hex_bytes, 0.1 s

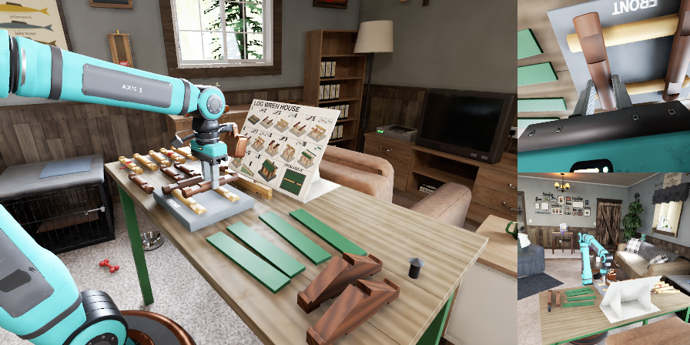R -142 316 730, -1 100 1, -69 -1 73, 28. Camera 405, -1 37 93, 100 2 0

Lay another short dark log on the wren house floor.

80F7DF8397FF804827C56
